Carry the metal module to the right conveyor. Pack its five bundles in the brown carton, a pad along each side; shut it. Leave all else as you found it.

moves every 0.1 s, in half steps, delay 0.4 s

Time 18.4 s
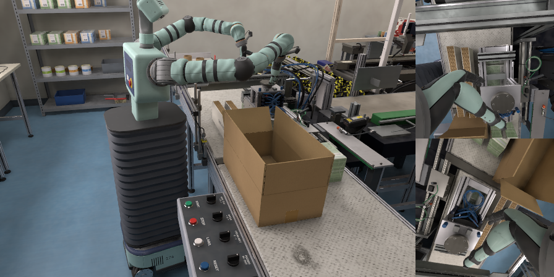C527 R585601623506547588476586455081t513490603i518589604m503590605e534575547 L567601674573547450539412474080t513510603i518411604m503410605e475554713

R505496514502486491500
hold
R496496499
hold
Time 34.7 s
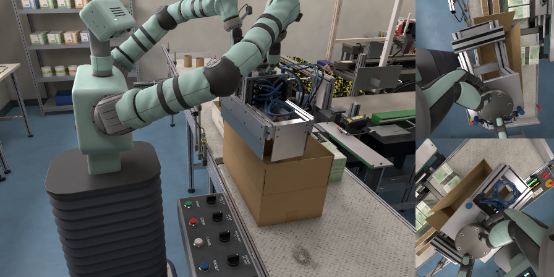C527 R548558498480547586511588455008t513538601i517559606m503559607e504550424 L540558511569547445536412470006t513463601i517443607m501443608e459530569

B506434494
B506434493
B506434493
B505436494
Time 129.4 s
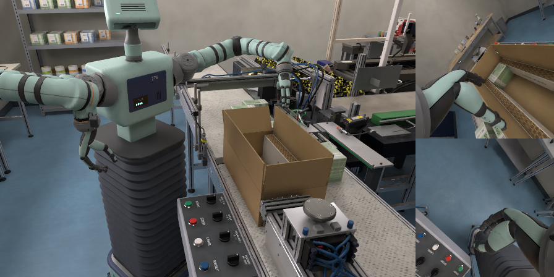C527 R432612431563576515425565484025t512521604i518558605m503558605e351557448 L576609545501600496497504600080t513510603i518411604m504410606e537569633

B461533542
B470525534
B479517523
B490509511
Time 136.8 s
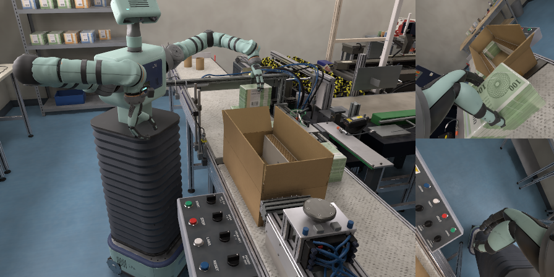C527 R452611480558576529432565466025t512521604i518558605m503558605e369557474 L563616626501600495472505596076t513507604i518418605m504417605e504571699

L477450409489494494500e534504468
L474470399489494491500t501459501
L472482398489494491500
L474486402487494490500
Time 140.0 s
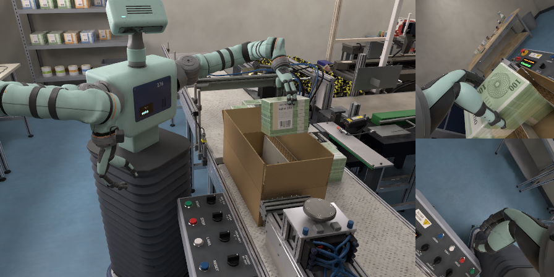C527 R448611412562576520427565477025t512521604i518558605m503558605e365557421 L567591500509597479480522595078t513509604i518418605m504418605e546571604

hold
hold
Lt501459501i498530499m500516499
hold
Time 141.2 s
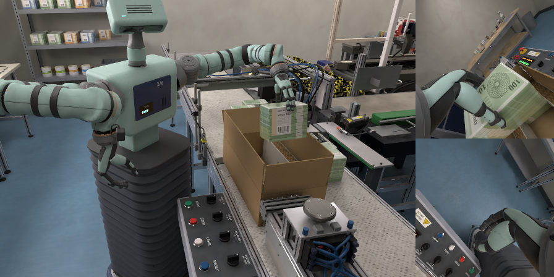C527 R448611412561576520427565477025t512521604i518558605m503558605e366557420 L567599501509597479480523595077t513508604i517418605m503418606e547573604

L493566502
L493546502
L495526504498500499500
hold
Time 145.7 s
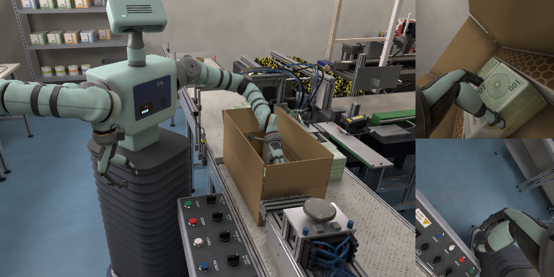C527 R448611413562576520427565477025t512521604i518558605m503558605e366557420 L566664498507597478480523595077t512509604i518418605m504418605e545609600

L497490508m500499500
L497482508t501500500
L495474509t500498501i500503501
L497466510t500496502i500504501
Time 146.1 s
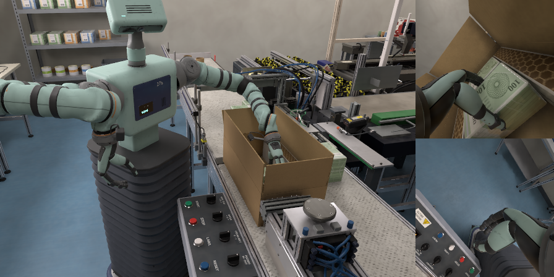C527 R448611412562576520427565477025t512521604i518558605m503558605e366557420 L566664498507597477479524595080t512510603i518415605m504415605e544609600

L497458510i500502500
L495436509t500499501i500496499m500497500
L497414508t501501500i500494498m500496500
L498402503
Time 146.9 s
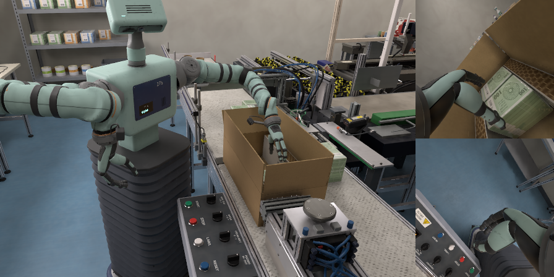C527 R448611413562576520427565477025t512521604i518558605m503558605e366557420 L565645501508597477479524595080t512509604i518412604m504411605e545598605

L520406513504508501500t500501500
L548432527507518500500
L574460539512526501500
L584478545512530501500
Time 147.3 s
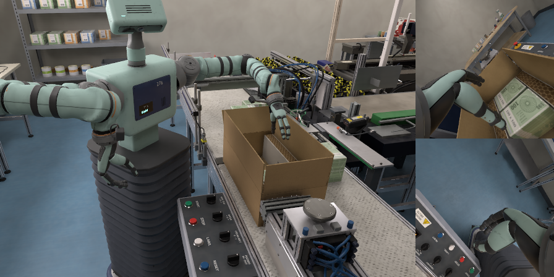C527 R448611412562576520427565477025t512521604i518558605m503558605e366557420 L566622501508597477480524595080t513510603i518411604m504410605e546585606

L587490547512532501500
L587494547513532503500
L583494543514530501500
L564496534513524500500
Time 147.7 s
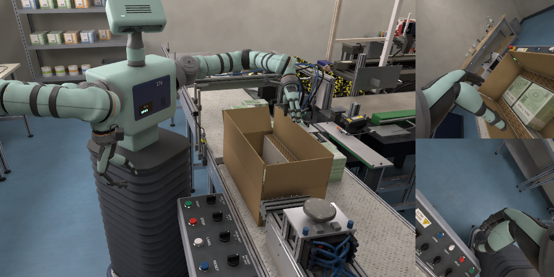C527 R448611412562576520427565477025t512521604i518558605m503558605e366557420 L578609508504599483494517598080t513511603i518411604m504410605e547579605

L545498524508516499500
L522498514506508499500
hold
hold
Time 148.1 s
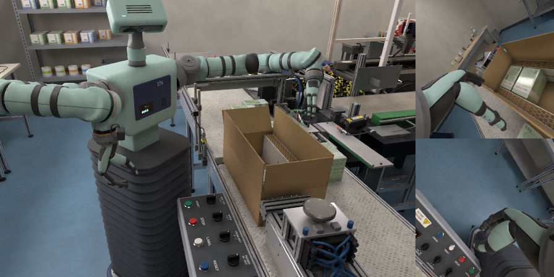C527 R448611413562576520427565477025t512521604i518558605m503558605e366557420 L597608518499600491518509598080t513511603i518411604m504410605e551581594

hold
hold
hold
L500498500
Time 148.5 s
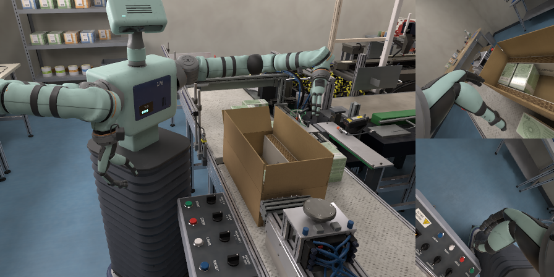C527 R448611412562576520427565477025t512521604i518558605m503558605e366557420 L601608520499600494524506597080t513511603i518411604m504410605e553581586

hold
L499498502
hold
hold
hold
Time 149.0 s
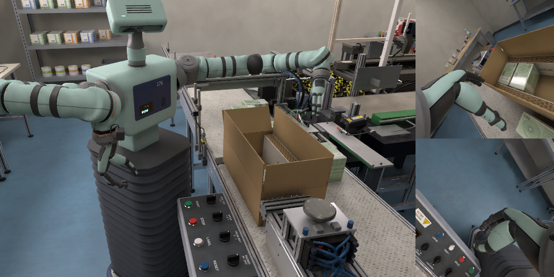C527 R448611413562576520427565477025t512521604i518558605m503558605e366557420 L601608520499600495523505597080t513511603i518411604m504410605e553581586

B494503503
B484508508
B473513514
B462518519
B453522522
B448524525
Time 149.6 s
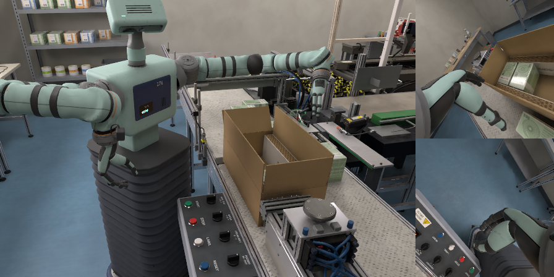C527 R449611413561576520427565477025t512521604i518558605m503558605e366557421 L601609521499600495523505597080t513511603i518411604m504410605e552581588

B445525527
B443526528
B445525527
B450523525
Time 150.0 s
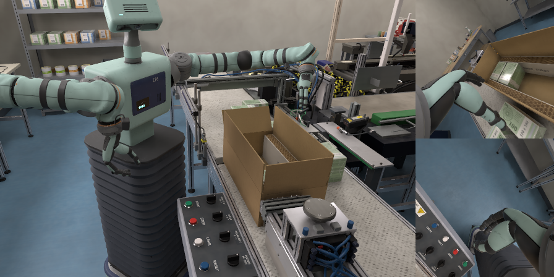C527 R446611430560576523429565473025t512521604i518558605m503558605e363556434 L593608546499600495518505598080t513511603i518411604m504410605e540580611

B456520522
B465517518
B476512512
B486506506
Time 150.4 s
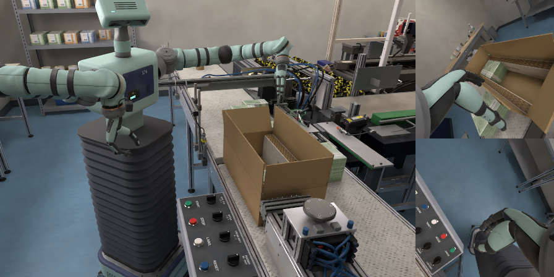C527 R442611455558576528431565467025t512521604i518558605m503558605e359557451 L578608583499600495510506599080t513511603i518411604m504410605e521581641

B494505504
B492512508
B484524514
B476535520
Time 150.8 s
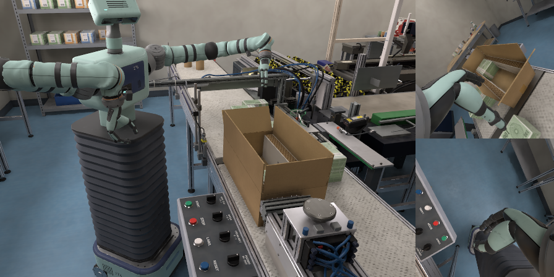C527 R437610472557576531433565463025t512521604i518558605m503558605e356557462 L566608608500600494504506600080t513511603i518411604m504410605e507581661

B471542525
B469545527
B469544526
B473538523
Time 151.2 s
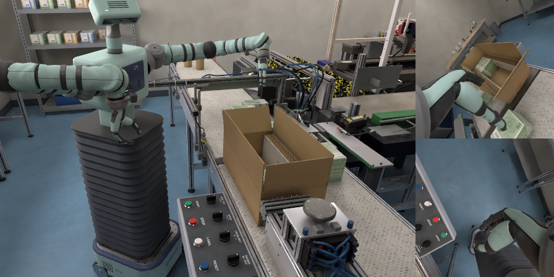C527 R440613476555576534434565462025t512521604i518558605m503558605e358557469 L566609614500600496501504600080t513511603i518411604m504410605e503581672

B481528518
B489516510
hold
hold
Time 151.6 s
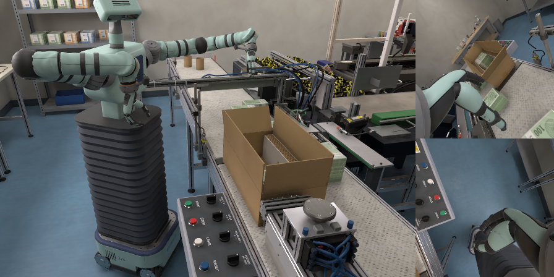C527 R443610508553577536438564456025t512521604i518558605m503558605e362557489 L557608657501600494493506600080t513511603i518411604m504410605e492581703

hold
hold
hold
hold
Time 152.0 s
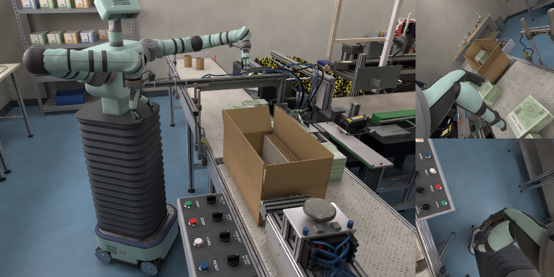C527 R445611518552576539439565454025t512521604i518558605m503558605e364557497 L554608670501600494490506599080t513511603i518411604m504410605e486581715

hold
hold
hold
L498524499t500505498i500496498m500495498
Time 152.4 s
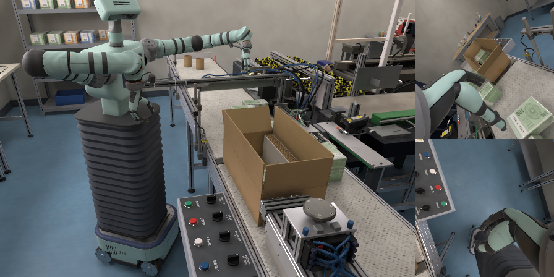C527 R445611516552576539439565454025t512521604i518558605m503558605e364557497 L554608669501600495490505599080t513511603i518411604m504410605e486581715

L499556502t500509495i500491495m500491495
L500580503500498500500
L502594501
L502600501500498500500t500502499
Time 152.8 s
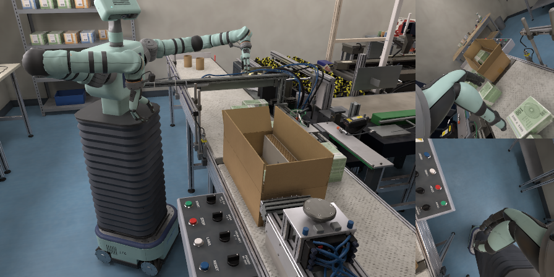C527 R445611517552576539439565454025t512521604i518558605m503558605e365557497 L554609669500600495490505599080t513511603i518411604m504410605e486581715

L503600500
L501600498501498498500t500501499
L500596500
L499576502
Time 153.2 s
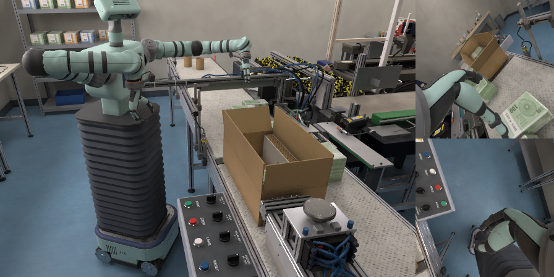C527 R445611517552576539439565454025t512521604i518558605m503558605e364557497 L555625669500600495489505599080t513519599i518402599m504402601e486589716

L499552502500498500500
L500524500
hold
hold
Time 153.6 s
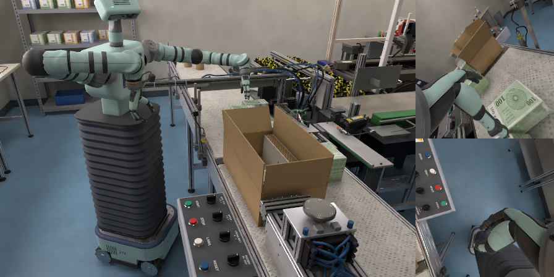C527 R445611517552576539439565454025t512521604i518558605m503558605e365557497 L555648669500600495488505599080t513520599i518402599m504401600e485600713

hold
hold
hold
L498496503
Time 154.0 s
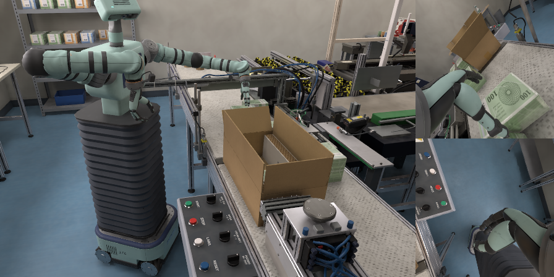C527 R445611517552576539439565454025t512521604i518558605m503558605e364557497 L556655669500600495487505599080t513520598i518402599m504401600e485604711

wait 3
L497512500e501500496
L496526502
L498530503
L499532502500502497500
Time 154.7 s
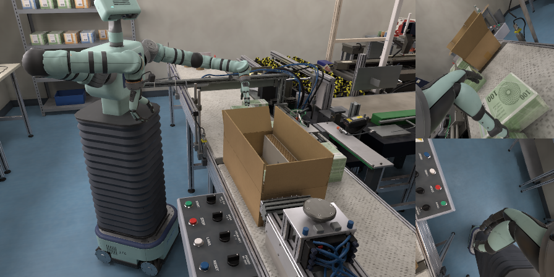C527 R445611517552576539439565454025t512521604i518558605m503558605e365557497 L556655669500600495487505599080t513520598i518402599m504401600e485604711

L497530500
L497526500
L497514500
hold
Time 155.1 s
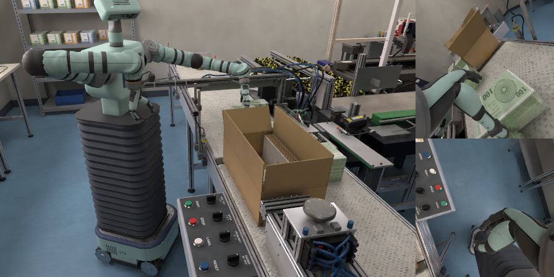C527 R445611517552576539439565454025t512521604i518558605m503558605e365557497 L556660669500600495487505599080t513520598i518402599m504401600e485606710

hold
hold
Lt500494503i500507504m500506503
Lt500489505i500512506m500512505
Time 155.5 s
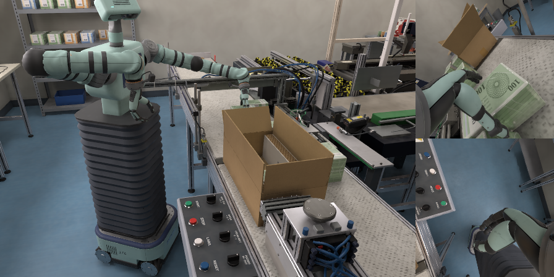C527 R445611517552576539439565454025t512521604i518558605m503558605e365557497 L556666669501600495488505599080t513520598i518402599m504401600e485609707

Lt500489505i500513505m500512504
Lt500492503i500512503m500511502
Lt500494502i500508502m500510501
Lt500502499i500502501m500513500
Lt500497501i500507502m500502501
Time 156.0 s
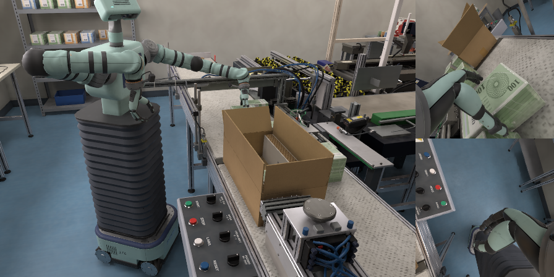C527 R445611517552576539439565454025t512521604i518558605m503558605e365557497 L556666669501600495488505599080t513515601i518407602m504406603e485609707

L498498503t501480503i499517501m500506500
Lt501464502i499526500m500510500
Lt502460501i499527500m500513500
Li499528500m500514499
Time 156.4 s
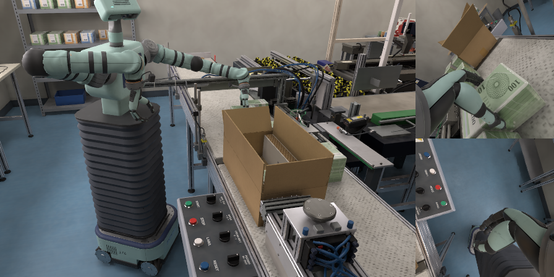C527 R445611517552576539439565454025t512521604i518558605m503558605e365557497 L556666669501600495488505599080t512510603i518415605m504417605e485609707

hold
hold
L499480502
L499462502
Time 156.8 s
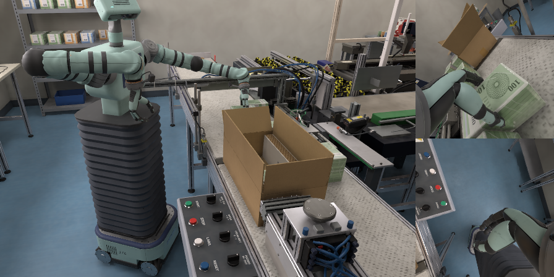C527 R445611517552576539439565454025t512521604i518558605m503558605e364557497 L556666669501600495488505599076t513507604i518418605m504417605e485609707

L499440502
L494420501
L494408501
L496404499
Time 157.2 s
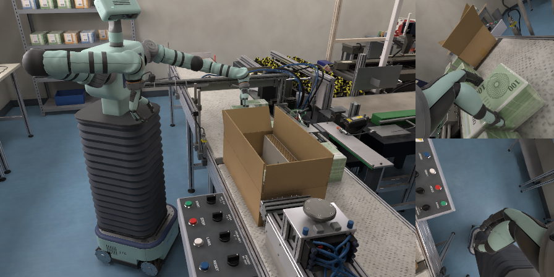C527 R445611517552576539439565454025t512521604i518558605m503558605e365557497 L556665669501600495488505599077t513507604i517417605m504417605e485608708

L497400498
L498396499t500463500e508450506
L497392500e508446503
L496388499e508448499
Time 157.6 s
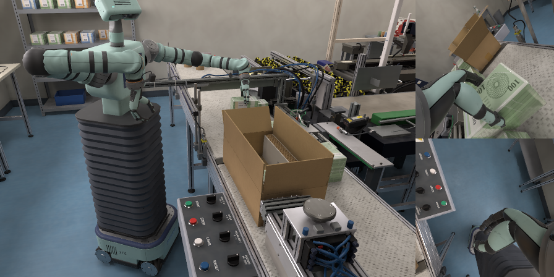C527 R445611517552576539439565454025t512521604i518558605m503558605e364557497 L556650670501600495488505599077t513507604i517417605m504417605e485602713

L496382499e508448493
L495384496e511450486
L495384491e509446482
L493390480497496500500e510446480
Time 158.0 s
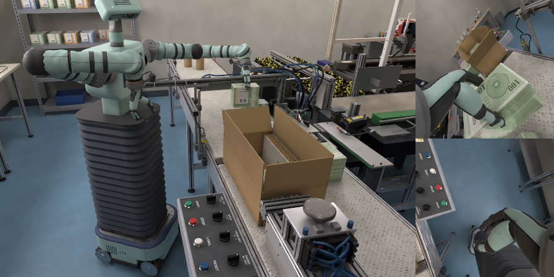C527 R445611517552576539439565454025t512521604i518558605m503558605e364557497 L556629670501600495488505599077t513507604i517418605m504417605e485592716

L491404455497490498500
L488422430495486496500
L485448411494482495500
L487470399492480494500
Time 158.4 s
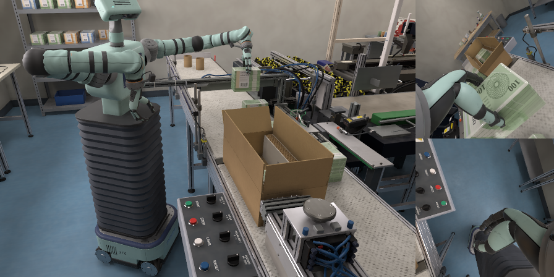C527 R445611517552576539439564454025t512521604i518558605m503558605e364557497 L556605668501600495488505599077t512507604i517418605m504417605e487581714

L485482395492480494500
L485488395492480494500
L485490395490480493500
L485488395490478493500
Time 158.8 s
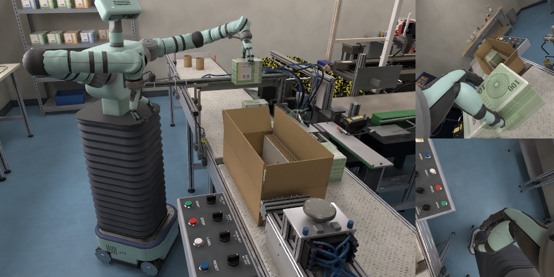C527 R445611517552576539439565454025t512521604i518558605m503558605e364557497 L554593652505600492476509597077t513507604i517418605m504417605e488574711

L485488395492478494500
L484486399492480494500e515488448
L487488419492484494500e510492457
L488490443494490495500e507496468
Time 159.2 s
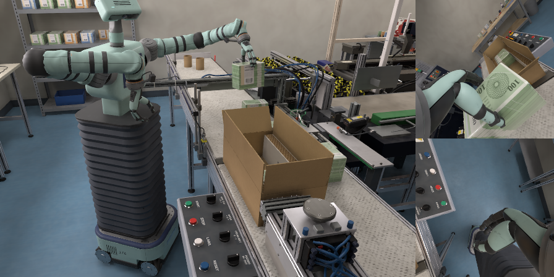C527 R445611517552576539439565454025t512521604i518558605m503558605e364557497 L552592628510599487462516591077t513507604i517418605m504417605e491574706

L492492474e503500482
L495492496e502502491
Le498498499
hold
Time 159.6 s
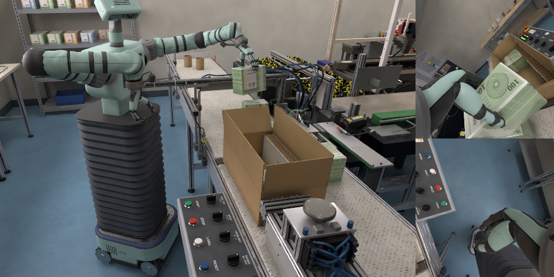C527 R445611516552576539439565454025t512521604i518558605m503558605e364557497 L550591608515598485450521584077t513507604i517418605m504417605e494572696

hold
hold
hold
L496490502498498499500 B503499496
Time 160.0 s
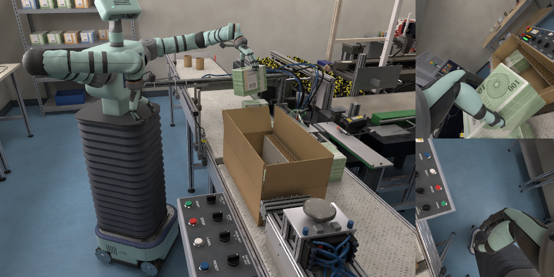C527 R445611517552576539439565454025t512521604i518558605m503558605e364557497 L550591606516597484449522583077t513507604i517418605m504417605e494572693

B513495484
B525488467
B536482452
Lt499463500i500527500 B545478442
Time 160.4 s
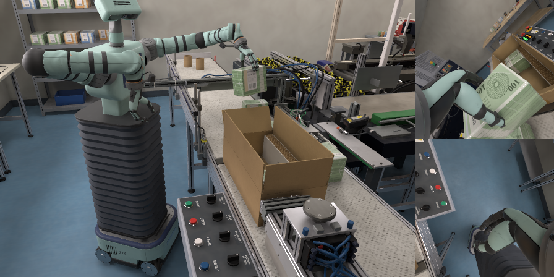C527 R445611516552576539439565454025t512521604i518558605m503558605e364557497 L550591606516597484449522583077t513507604i517418605m504417605e494572693

B549476436
B549476435
L491484505500500497500 B545478441
B537482452
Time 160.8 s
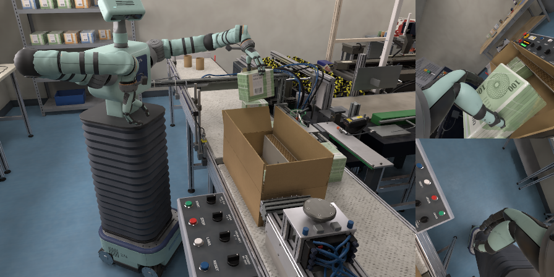C527 R441610503556576532434565461025t512521604i518558605m503558605e361557492 L556591580515597481459523588077t512508604i517418605m504418605e508572676

Lt502463501 B526487466
B513494483
hold
hold
